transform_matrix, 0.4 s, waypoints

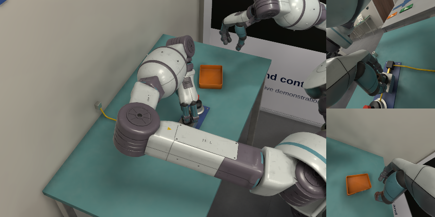R 689 -164 183, 0 0 -100, 100 0 0, 41, tips 22 28 153, 30 88 155, 6 89 154. L 605 178 83, 0 -2 -100, 90 -43 1, 40, tips 22 -27 153, 30 -88 154, 5 -88 155. Camera -91 822 1133, 54 -42 -73, -65 -75 -5
right matrix: 0.000 1.000 -0.002 0.689 1.000 0.000 -0.001 -0.164 -0.001 -0.002 -1.000 0.183; gripper: 0.041; thumb: 0.022 0.028 0.153; index: 0.030 0.088 0.155; middle: 0.006 0.089 0.154
left matrix: 0.430 0.903 -0.003 0.605 0.903 -0.429 -0.018 0.178 -0.018 0.005 -1.000 0.083; gripper: 0.040; thumb: 0.022 -0.027 0.153; index: 0.030 -0.088 0.154; middle: 0.005 -0.088 0.155

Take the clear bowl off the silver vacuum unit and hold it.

right matrix: 0.001 1.000 -0.001 0.688 1.000 -0.001 0.000 -0.164 0.000 -0.001 -1.000 0.183; thumb: 0.022 0.027 0.154; index: 0.030 0.088 0.154; middle: 0.006 0.088 0.154
left matrix: 0.641 0.768 -0.002 0.605 0.768 -0.641 -0.002 0.178 -0.003 0.000 -1.000 0.084; gripper: 0.036; thumb: 0.021 -0.032 0.153; index: 0.030 -0.089 0.154; middle: 0.006 -0.088 0.155
